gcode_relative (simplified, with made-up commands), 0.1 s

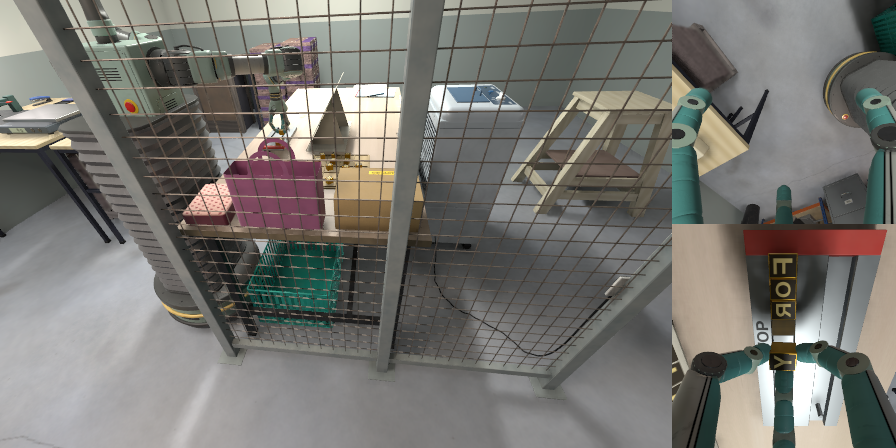R 449 -369 63, -1 0 -100, 46 89 0, 19, tips 0 -22 146, 18 10 146, -9 5 143. L 468 413 270, 0 0 -100, 0 -100 0, 142, tips 0 82 147, 71 -41 147, -71 -41 147. Base. Camera -905 -906 579, 76 16 -63, 17 -98 -5

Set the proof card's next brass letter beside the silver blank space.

T1 G91 G1 X0.4 Y0.4 Z-3.6 A0.0 B0.0 C1.0 S4.0
